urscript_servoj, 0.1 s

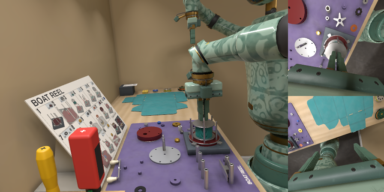R joints 143 52 -96 112 -104 133 -166, 391 -238 371, 0 0 -100, 0 -100 0, 110. L joints 108 66 -103 131 118 -99 16, 388 268 114, 0 -1 -100, -98 -19 0, 5. Torso joints 267. Base. Camera 446 907 358, 21 -95 -24, -98 -19 -10
servoj([2.4942, 0.9122, -1.6751, 1.9536, -1.8214, 2.3291, -2.8997]) # right
rq_move(0) # right
servoj([1.8826, 1.1556, -1.7998, 2.2854, 2.0675, -1.7330, 0.2759]) # left
rq_move(243) # left
set_torso([0.267])
set_base([0.000, 0.000, 0.0000])

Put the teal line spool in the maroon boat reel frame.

servoj([1.8817, 1.1543, -1.8008, 2.2825, 2.0664, -1.7315, 0.2824]) # left
rq_move(220) # left
